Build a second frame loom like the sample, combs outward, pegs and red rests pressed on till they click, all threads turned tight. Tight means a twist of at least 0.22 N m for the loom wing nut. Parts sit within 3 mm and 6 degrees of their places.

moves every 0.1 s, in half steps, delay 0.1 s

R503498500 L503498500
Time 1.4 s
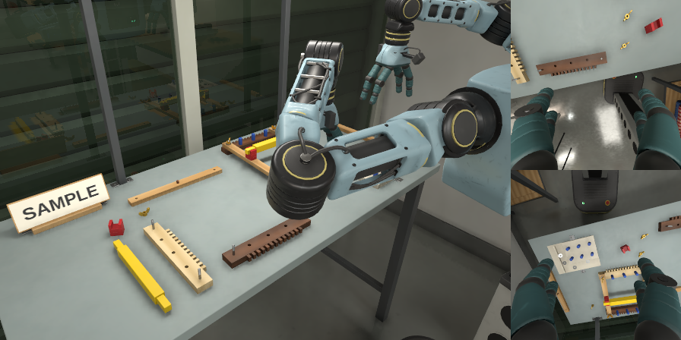C530 R592584500500600500411500455112t519434631i519566631m481566631r481434631e666540513 L534600438500600500589500546112t519566631i519434631m481434631r481566631e517572368

R503494500 L503494500
R504482498e499484499 L503482500e500482500
R504464498e500468500 L503464497e500466500
R503446497e499452499 L503446497e499450501
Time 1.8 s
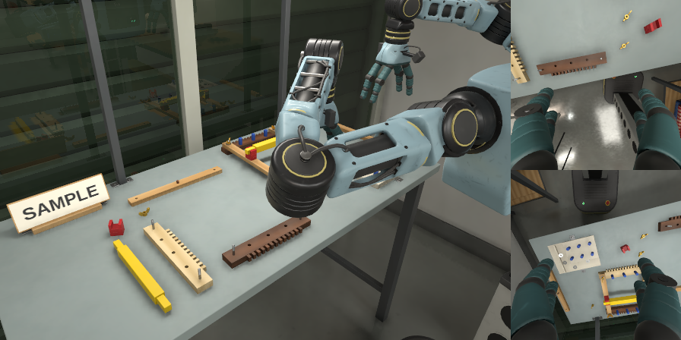C530 R592581500500600500411500455112t519434631i519566631m481566631r481434631e666538513 L534598438500600500589500546112t519566631i519434631m481434631r481566631e517570368

R503440497e499448499 L504438498e497444503
R503442497e499448499 L503442500e497444503
R503448500e499450501 L503448500e499446501
R503448500e499448501 L503448500e500446500
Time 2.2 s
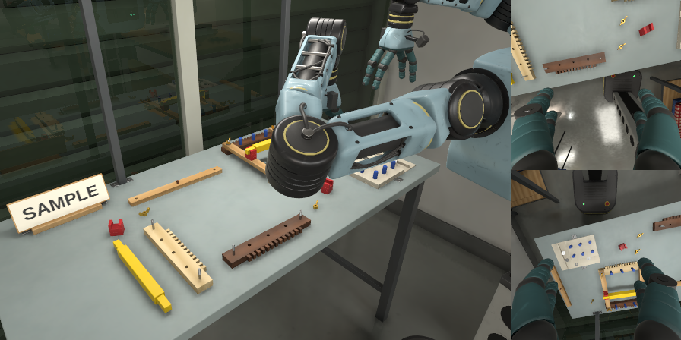C530 R592572500500600500411500455112t519434631i519566631m481566631r481434631e666531513 L534589438500600500589500546112t519566631i519434631m481434631r481566631e517563369

R503444500e499446501 L504444498e500442500
R504446498e500444500 L504444498e500444500
R504456498e500450503 L503456497e503450497
Re499468501 L503474497
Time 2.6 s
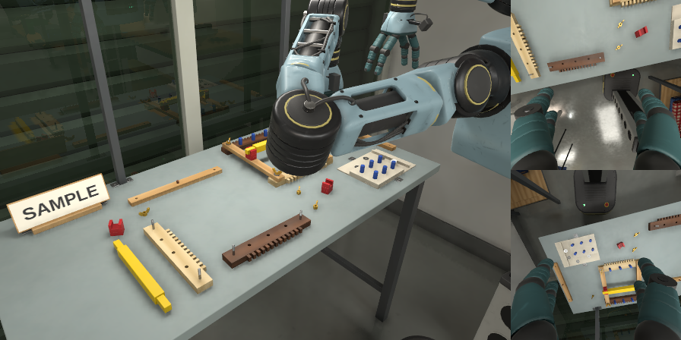C530 R592563500500600500411500455112t519434631i519566631m481566631r481434631e666522513 L534580438500600500589500546112t519566631i519434631m481434631r481566631e517553369

hold
hold
hold
hold
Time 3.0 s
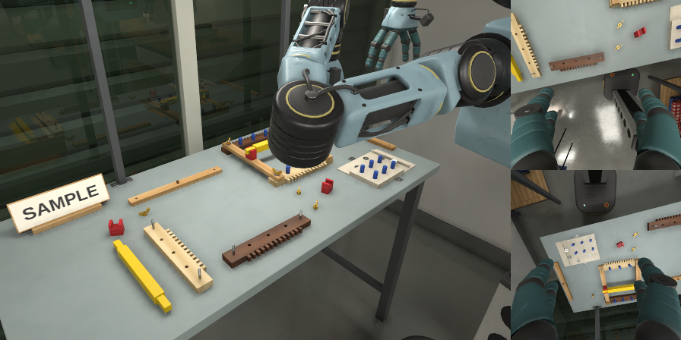C530 R592561500500600500411500455112t519434631i519566631m481566631r481434631e666518513 L534578438500600500589500546112t519566631i519434631m481434631r481566631e518550368

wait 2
L503498503501502501500
L503502511503506500500
L505508524507512501500
L509514538510518501500
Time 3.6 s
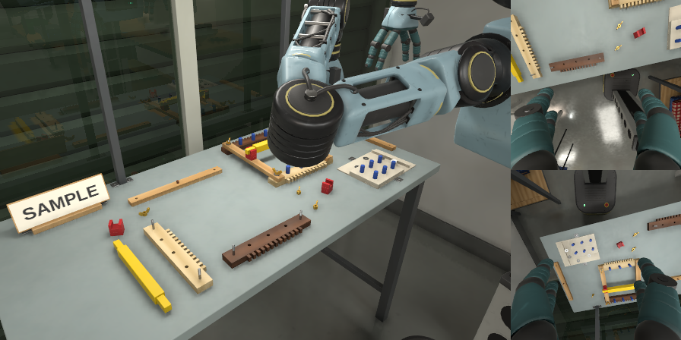C530 R592561500500600500411500455112t519434631i519566631m481566631r481434631e666518513 L534578438500600501589500545112t519566631i519434631m481434631r481566631e517549368

L511520553516526504500
L510526566520532505500
L509534576524540506500
L506540582529548510500
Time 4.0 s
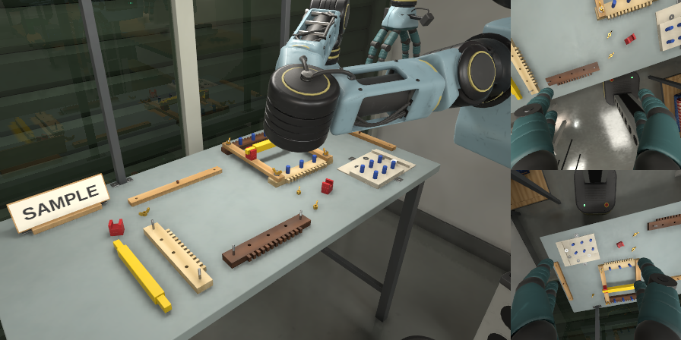C530 R592561500500600500411500455112t519434631i519566631m481566631r481434631e666518513 L535581447499600508595498532112t519566631i519434631m481434631r481566631e516544371

L501544585530554514500e495452520
L492548582533560520500e499434518
L481548577537566525500e506422514
L465546568540572534500e515418511
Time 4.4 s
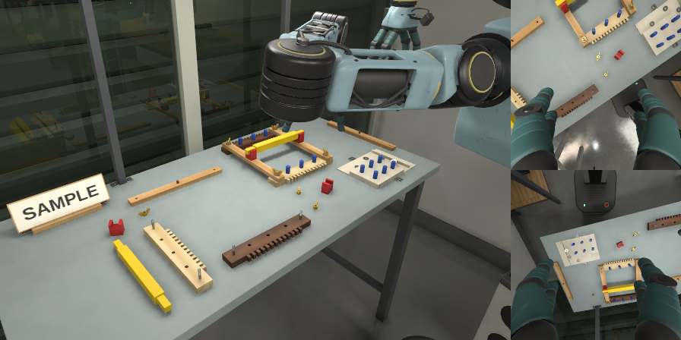C530 R592561500500600500411500455112t519434631i519566631m481566631r481434631e666517513 L535590463496596526600504498112t519566631i519434631m481434631r481566631e515531376

L445536560542582546500e519424503
L423516554547600567500e525426496
L410482553551624595500e529436486
L417452549551646625500e529454475
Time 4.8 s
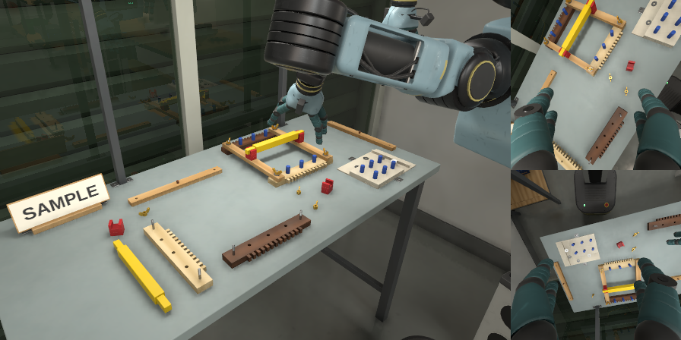C530 R592561500500600500411500455112t519434631i519566631m481566631r481434631e666517513 L526596473491587548587531461112t519566631i519434631m481434631r481566631e517521376

L442432542545658647500e523476469
L477430528537662661500e517494467
L508444512531658667500
L529466492524656669500
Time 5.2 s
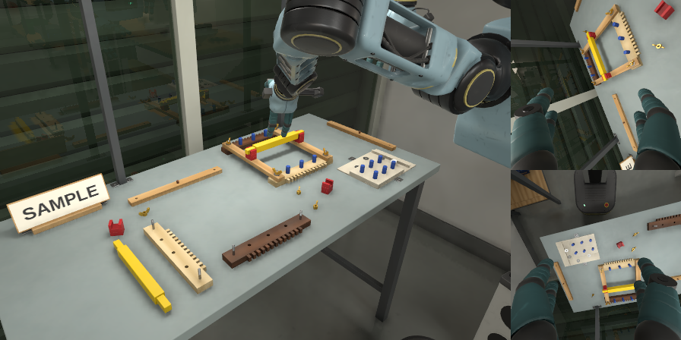C530 R592561500500600500411500455112t519434631i519566631m481566631r481434631e666517513 L515586482490560579487578439112t519566631i519434631m481434631r481566631e522514372

L541496470520652668500
L544524446514652665500
L539552425510650658500
L526572407504650650500e506518476
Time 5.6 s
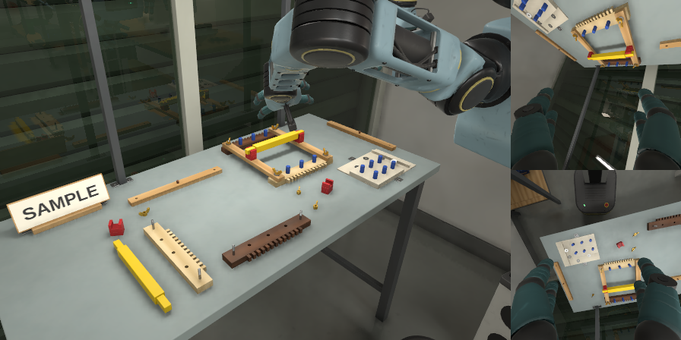C530 R592561500500600500411500455112t519434631i519566631m481566631r481434631e666518513 L521583479515551585402517507112t519566631i519434631m481434631r481566631e524517366

L509588392498648639500e505522477
L490594380491644625500e503522479
L470594372485638611500e503520481
L456588370479630597500e504516484
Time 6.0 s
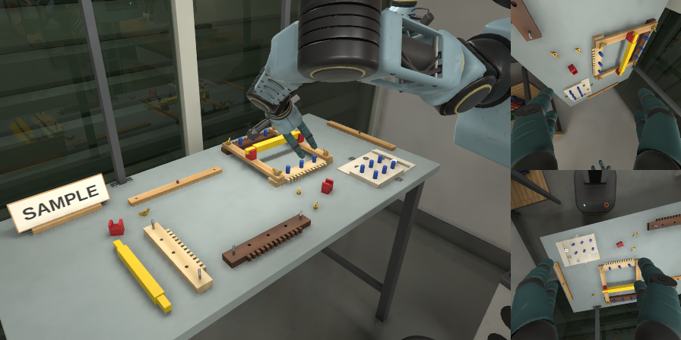C530 R592561500500600500411500455112t519434631i519566631m481566631r481434631e667518513 L524597461530571563459450576112t519566631i519434631m481434631r481566631e525521362

L445578374471620585500e502516489
L438564381469608572500e502516489
L436550392466596561500e500516492
L438536405468584550500e500514494
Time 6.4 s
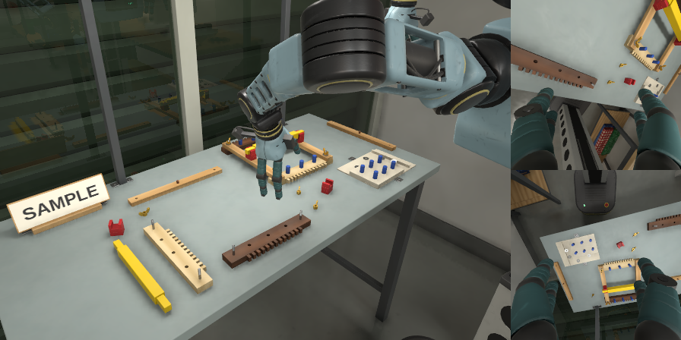C530 R592561500500600500411500455112t519434631i519566631m481566631r481434631e667518513 L515612439522592531546462580112t519566631i519434631m481434631r481566631e526523359

L444526419469570540500e498512496
L452516434473556529500e500512494
L464510451477542522500e497508500
L476504467484528515500e497508500
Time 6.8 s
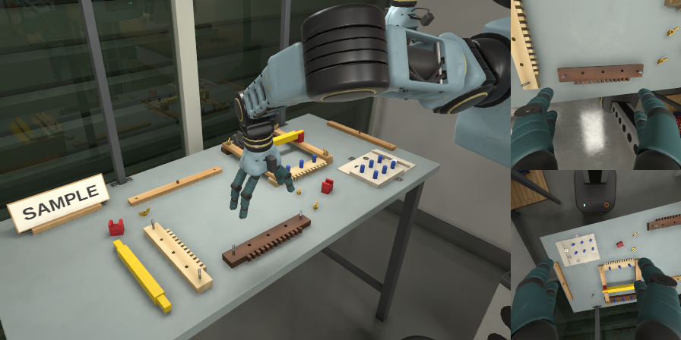C530 R592561500500600500411500455112t519434631i519566631m481566631r481434631e667517513 L504618423506600508583491555112t519566631i519434631m481434631r481566631e526525357

L488502484
hold
L501498499
hold
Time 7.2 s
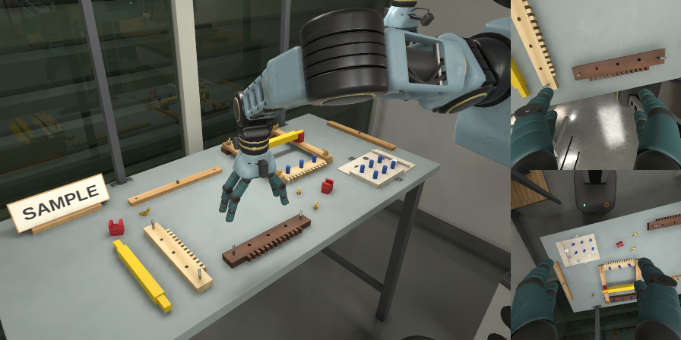C530 R592561500500600500411500455112t519434631i519566631m481566631r481434631e667517513 L501619419501600500590500544112t519566631i519434631m481434631r481566631e526526357

hold
hold
hold
hold
L504498498
hold
L504496498
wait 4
R500500503502502504500
R493502510503510511500
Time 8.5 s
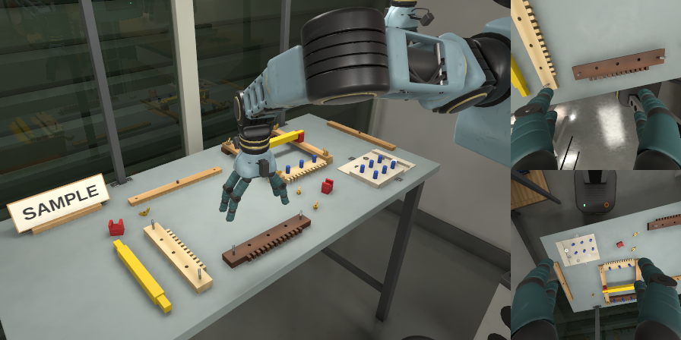C530 R592561500500600500411500455112t519434631i519566631m481566631r481434631e667517513 L501618419501600500589500545112t519566631i519434631m481434631r481566631e526526357

R483504522505520521500e512514508
R470504535510530534500e520524513
R458502549511542548500e532534518
R448496563511550562500e543540521
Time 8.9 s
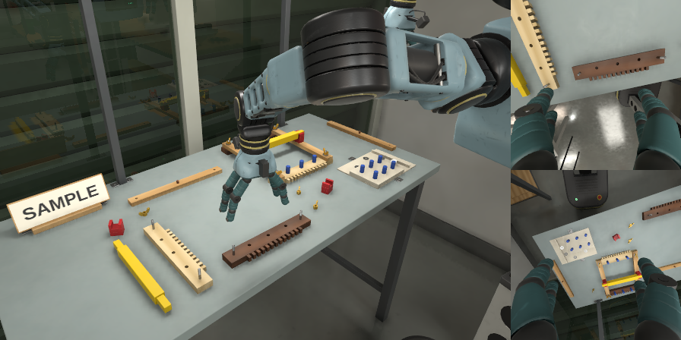C530 R588562503490599503407492463112t519434631i519566631m481566631r481434631e669519514 L501618419501600500589500545112t519566631i519434631m481434631r481566631e526526357

R442482575509558576500e553546522
R443462583505560592500e565554521
R449436586500560603500e577562519
R460410582495554618500e586564513
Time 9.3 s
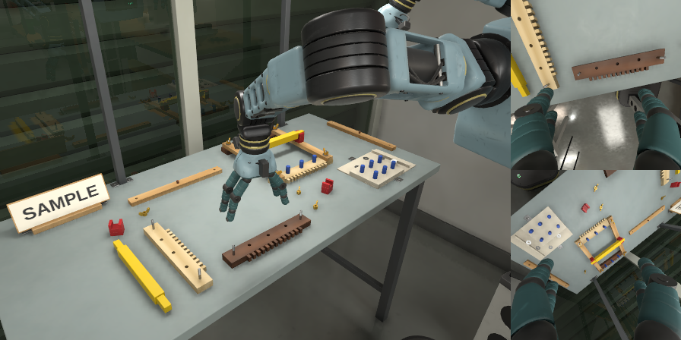C530 R578560516455588517411456492112t519434631i519566631m481566631r481434631e677526518 L501618419501600500589500545112t519566631i519434631m481434631r481566631e526526357

R479384570490544626500e592566506
R505364548489526631500e602572498
R533354517490504626500e604568490
R557360482498482618500e604566478 Le499504501
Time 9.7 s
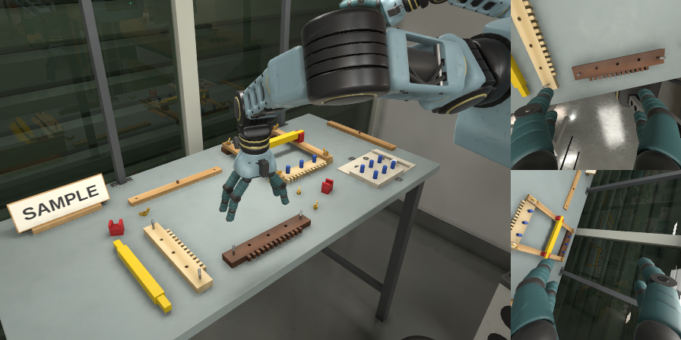C530 R571541529415542532461409516112t519434631i519566631m481566631r481434631e691537520 L501618419501600500589499545112t519566631i519434631m481434631r481566631e526526357

R573386450509462597500e598560470 L504500498
R579426426524448571500e591554466
R577482416540440542500e579548464
R569544419553440510500e569544463
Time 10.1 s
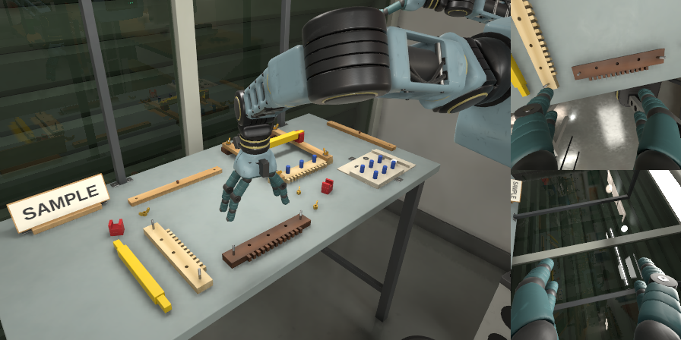C530 R583519522403482513520403511112t519434631i519566631m481566631r481434631e712549514 L501618419501600500589500545112t519566631i519434631m481434631r481566631e526526357

R561604431562444483500e556534465
R560666452565450456500e551532465
R568712476561458434500e544524467
R586744503557466414500e540518469
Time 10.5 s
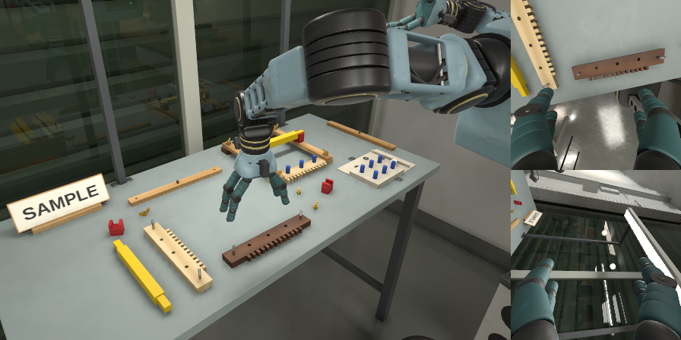C530 R592532511403488481515402486112t519434631i519566631m481566631r481434631e720553509 L501618419501600500589500545112t519566631i519434631m481434631r481566631e526526357

R612756529551476400500e538510470
R638754551545486392500e534506472
R664736566538496388500e530506473
R682708574532506388500e529502475
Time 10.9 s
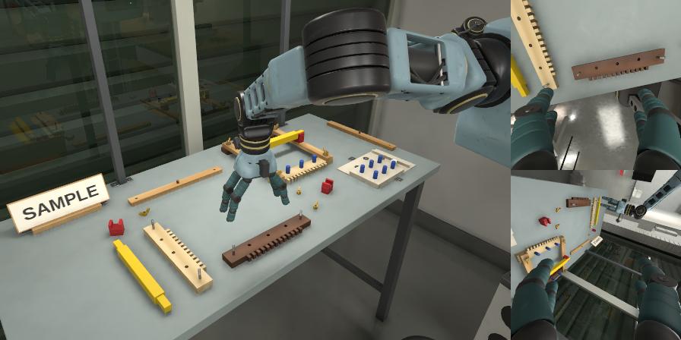C530 R608575513415544470471415456112t519434631i519566631m481566631r481434631e727556504 L501618419501600500589500545112t519566631i519434631m481434631r481566631e526526357

R692672575528512393500e522500479
R691634572527518400500e520496481
R680600564524518411500e518496484
R659570554521520424500e512500487
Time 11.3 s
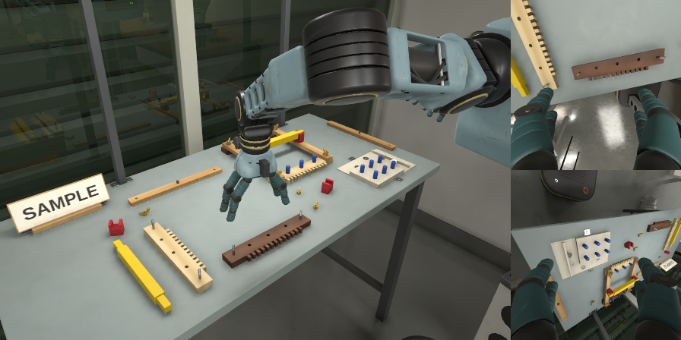C530 R640607526456588485428455447112t519434631i519566631m481566631r481434631e732555499 L501618419500600500589500545112t519566631i519434631m481434631r481566631e526526357

R635546542517518437500
R603526532512514451500
R570514521510510466500
R539508508
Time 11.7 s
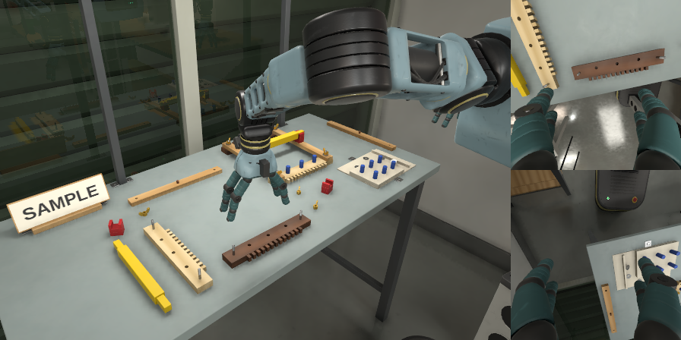C530 R664617535492600498412491453112t519434631i519566631m481566631r481434631e734555497 L501618419500600500589500545112t519566631i519434631m481434631r481566631e526526357

hold
hold
hold
hold
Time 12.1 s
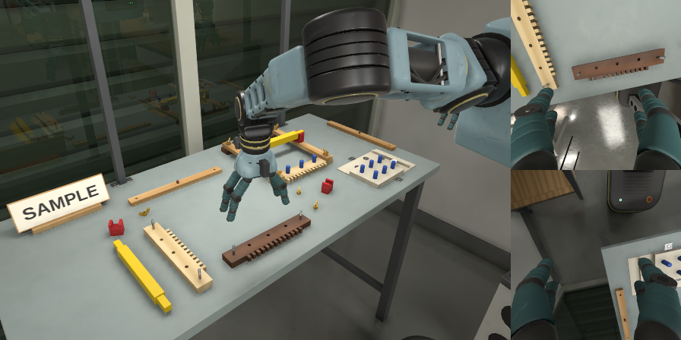C530 R669618536500600500411500455112t519434631i519566631m481566631r481434631e734554497 L501618419500600500589500545112t519566631i519434631m481434631r481566631e526526357

hold
hold
R501498499
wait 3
B501501501
B507503504
B518507510
